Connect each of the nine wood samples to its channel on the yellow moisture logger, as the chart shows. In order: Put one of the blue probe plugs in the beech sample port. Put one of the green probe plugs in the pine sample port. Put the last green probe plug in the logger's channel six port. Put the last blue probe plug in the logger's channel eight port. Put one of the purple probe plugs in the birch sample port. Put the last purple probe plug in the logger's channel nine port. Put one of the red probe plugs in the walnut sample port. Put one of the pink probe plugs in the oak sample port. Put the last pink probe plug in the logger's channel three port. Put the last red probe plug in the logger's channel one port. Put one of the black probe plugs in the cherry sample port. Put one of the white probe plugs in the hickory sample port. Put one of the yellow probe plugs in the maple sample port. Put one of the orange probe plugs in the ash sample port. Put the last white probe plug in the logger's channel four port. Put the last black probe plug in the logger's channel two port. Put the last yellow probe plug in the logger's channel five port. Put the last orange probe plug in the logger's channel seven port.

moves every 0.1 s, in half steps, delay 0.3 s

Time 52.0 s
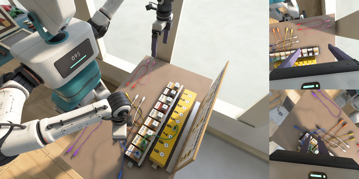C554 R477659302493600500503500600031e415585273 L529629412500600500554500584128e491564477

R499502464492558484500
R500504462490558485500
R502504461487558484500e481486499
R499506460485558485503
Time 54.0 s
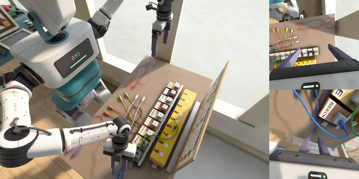C554 R473687266489586451597500478034e420593274 L529629412500600500554500584128e491564477

R501536497500506500500
R501538497500504500500
R500532500
R498526501
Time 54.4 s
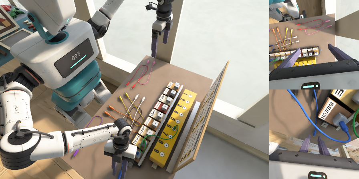C554 R473691266487586451597500475034e420597274 L529629412500600500554500584128e491564477

R500514500
hold
hold
R500502500500500500467
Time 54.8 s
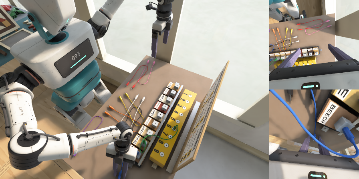C554 R473697266487586451597500474034e422602274 L529628412500600500554500584128e491564477

hold
hold
hold
hold
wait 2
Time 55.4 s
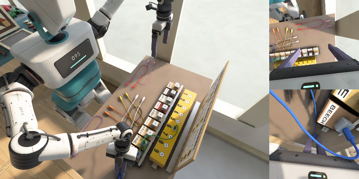C554 R473697266487586451596500474012e422602274 L529628412500600500554500584128e491564477

hold
R500480500
R500454500
R506426503504504498500
R511410508510506497500e482452496
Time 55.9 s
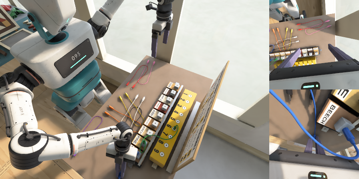C554 R473697266487586451597500474012e422602274 L529629412500600500554500584128e491564477

R521398514516508496500e485446501
R528396519520512494500
R539402527528518490500
R546416532537524485500
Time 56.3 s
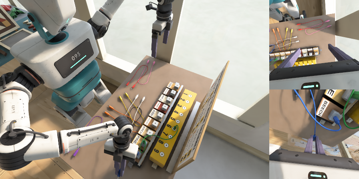C554 R475683267487588454596499472012e419594273 L529628412500600500554500584128e491564477

R554438537544528481500
R559462539544530477500
R561478538544530472500
R563484537543530470500e484518486
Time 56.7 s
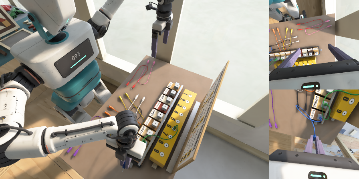C554 R484660274491598480590499457012e417587274 L529628412500600500554500584128e491564477

R563486534541530467500
R566484535539530463500
R563486534539530462500
R564486532538532460500
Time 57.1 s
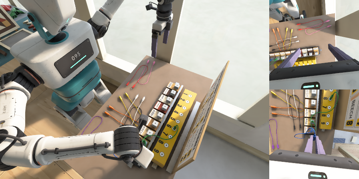C554 R498655282510599513578500437012e416591272 L529628412500600500554500584128e491564477

R566488531534532457500
R567492528530530455500
R567506528528530454500e461546482
R565526525524528456500
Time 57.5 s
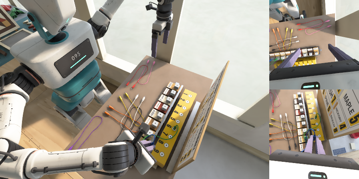C554 R512652289543584533561500421012e409598267 L529628412500600500554500584128e491564477

R552554522518522466500
R536574517510514477500
R520572512504506486500
R510558506502502495500
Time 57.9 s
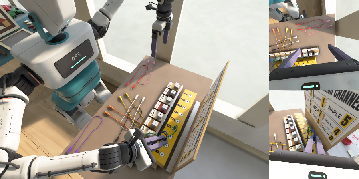C554 R526655294573559534543500409012e402608263 L529628412500600500554500584128e491565477

R503532501
hold
hold
hold
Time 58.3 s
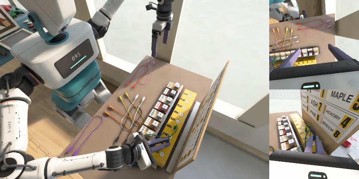C554 R530669296579551533538500408012e403619265 L529628412500600500554500584128e491565477

R500510500
R502520499
R504524498
R502522499
R500520500
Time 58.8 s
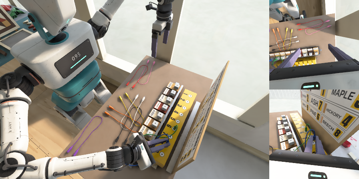C554 R530670296579551533538500408012e403621265 L529628412500600500554500584128e491565477

R499516498
R500514500
hold
R500510500
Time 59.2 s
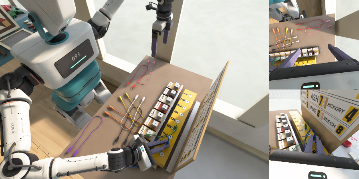C554 R530674296579551533538500408012e404624266 L529628412500600500554500584128e491565477

hold
R500508500
R500514500
R500524500499500503500
R500530500
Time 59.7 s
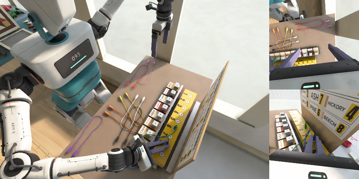C554 R530675296580551533538500408012e404625266 L529628412500600500554500584128e491565477

R501536502498500505500
R501536502
hold
R500520500498500505500
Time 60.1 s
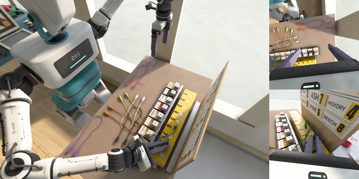C554 R530676296580550533538500408012e404626266 L529628413500600500554500584128e491565477

R500510500
R500502500499500503500
R498494501e501484497
hold
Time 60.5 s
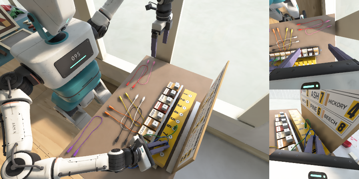C554 R530677296580550533538500408012e404626266 L529628413500600500554500584128e491565477

R500492500
hold
hold
R498498501
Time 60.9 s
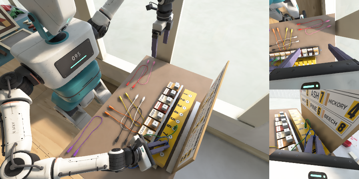C554 R530677296579551532538500408012e404624266 L529629412500600500554500584128e491564477

R498502501502500499515
hold
R498502501500500500500
hold
R500502500
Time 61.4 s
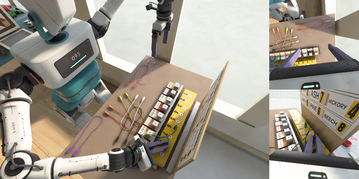C554 R530677296579551533538500408012e404625266 L529628412500600500554500584128e491564477

hold
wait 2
R486486494
R468468487
R449446477
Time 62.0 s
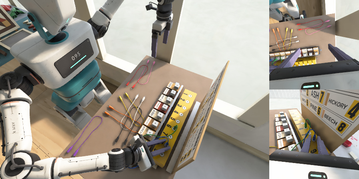C554 R530677296579551533538500408027e404625266 L529628412500600500554500584128e491564477

R437434475500498500500
R434426478497484504500
R440426489496466509500
R453436500495452512500
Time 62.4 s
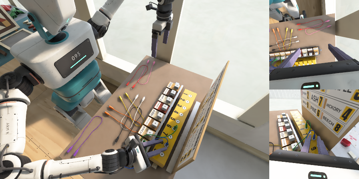C554 R524670293580551532538500407027e397621263 L529629412500600500554500584128e491564477

R463450508492442511500
R466466513492438511500e567482515
R463480515489438510500e576474519
R459492513489438508500
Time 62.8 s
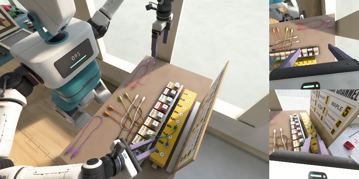C554 R511655290569556546556500417027e390616260 L529628412500600500554500584128e491564477

R455500510488438507500
R455508508488438507500
R452514507485438506503
R451516506484438504500
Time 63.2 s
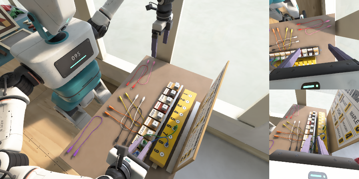C554 R503650293538565566587499450027e404612264 L529629412500600500554500584128e491564477

R452516503485438501500
R454516502486438499500
R454516502485440497500
R454514499485440497500
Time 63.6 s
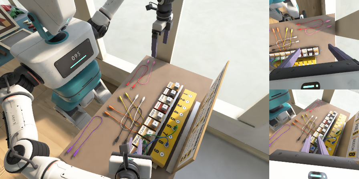C554 R493653294504573569600500494030e419609272 L529628412500600500554500584128e491564477

R455516497485440497500e511484512
R458516497487440493500e498476501
R460514496488440490500e492470493
R460514494488440490500e489464492
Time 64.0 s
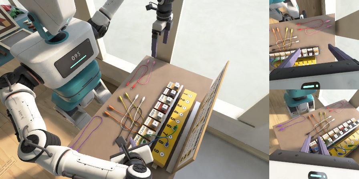C554 R483656294477580556592499538030e426607277 L529628412500600500554500584128e491564477

R461514495490440489500e481460490
R463514495492440489500e475468486
R465514494493442488500
R466514495495442487500
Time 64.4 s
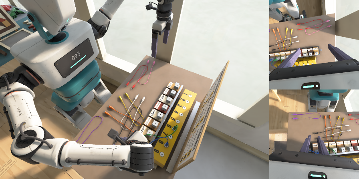C554 R474659293462586533566500575030e425601276 L529628412500600500554500584128e491564477

R467514497497440486500
R470512498500440487500
R471512497500442487500e462492479
R472514499501442486500e457494478
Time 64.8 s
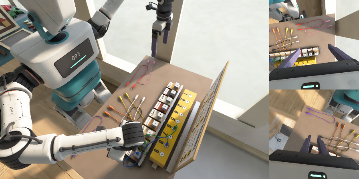C554 R466663292461591511526500597030e418596273 L529629412500600500554500584128e491564477

R470514500504442486500e455496479
R471514502505442488500
R471514502507440487500
R472514503510440488500
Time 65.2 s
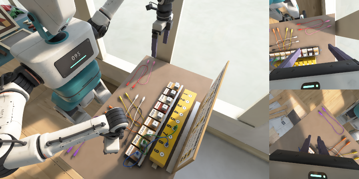C554 R460665291468595495486500599030e410595268 L529628412500600500554500584128e491564477

R471514504511442490500
R472514506511442490500
R472514506511442492500
R472514506512440493500
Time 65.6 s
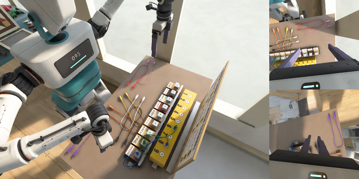C554 R453669292484598488439500580030e398596263 L529628412500600500554500584128e491564477

R470514507512440493503e439510491
R468512508513440495500
R468512508515442499500
R468514508516442501500
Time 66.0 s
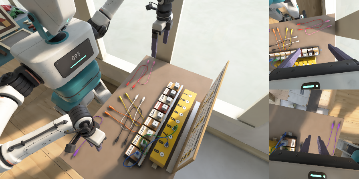C554 R447672293496600492411500545030e386600260 L529628412500600500554500584128e491564477

R468514508516440501500
R466514509514440501500
R465514507514440501500
R465514507514440504500
